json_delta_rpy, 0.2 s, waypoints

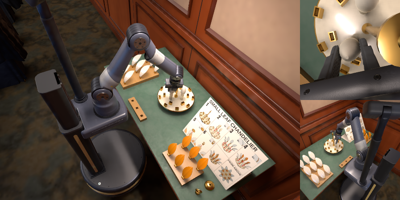R 503 -60 128, 12 26 -96, 89 -45 -1, 34. Base. Camera -55 -752 1096, 31 55 -78, 88 -48 1

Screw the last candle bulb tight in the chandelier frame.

{"arm": {"position": {"x": -0.7, "y": -0.2, "z": -0.3}, "rotation": {"roll": 0.0, "pitch": 0.1, "yaw": -4.0}, "grip": 0.19}, "base": {"forward": 0.0, "left": -0.1, "turn_left": 0.0}}
